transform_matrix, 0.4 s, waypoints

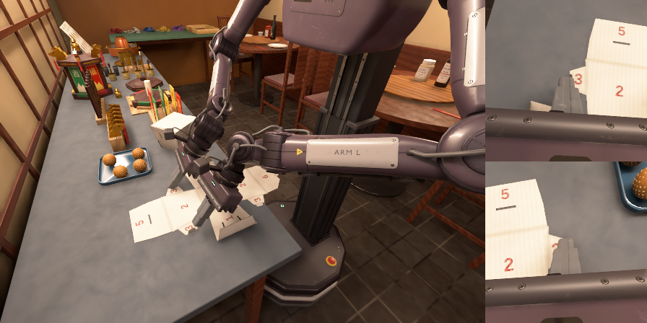R 494 -84 777, 62 -5 -79, -8 -100 0, 0. L 474 99 803, 62 4 -79, 6 -100 0, 0. Base. Camera 544 431 1237, -39 -69 -61, -88 48 2
right matrix: 0.783 -0.081 0.617 0.494 -0.063 -0.997 -0.051 -0.084 0.619 0.002 -0.785 0.777; gripper: 0.000
left matrix: 0.786 0.061 0.616 0.474 0.050 -0.998 0.036 0.099 0.617 0.003 -0.787 0.803; gripper: 0.000
base: 0.000 0.000 0.000

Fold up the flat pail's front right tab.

right matrix: 0.784 -0.071 0.617 0.493 -0.055 -0.998 -0.045 -0.085 0.618 0.001 -0.786 0.774
left matrix: 0.806 -0.045 0.591 0.379 -0.036 -0.999 -0.028 0.093 0.591 0.001 -0.806 0.813
